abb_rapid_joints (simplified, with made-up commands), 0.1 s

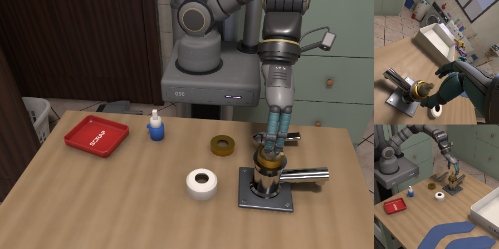R joints 99 -59 86 90 63 57 -8, 545 183 148, 0 0 -100, 100 -9 0, 66, tips 13 0 104, 17 78 105, 3 79 105. Torso joints 458. Camera 985 105 516, -76 -12 -63, -14 99 -3
MoveAbsJ [99.4,-58.7,85.7,89.8,63.1,56.9,-7.6], v10, fine, tool0;
g_MoveTo 66.1;
Set_thumb [13.2,-0.2,104.4];
Set_index [17.5,78.3,105.3];
Set_middle [3.0,78.8,105.2];
Set_torso [458.2];

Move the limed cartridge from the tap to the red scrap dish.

MoveAbsJ [99.2,-59.1,86.5,90.9,63.7,55.7,-8.1], v50, fine, tool0;
g_MoveTo 62.2;
Set_thumb [12.2,2.8,104.4];
Set_index [17.5,75.3,105.3];
Set_middle [3.0,75.8,105.2];
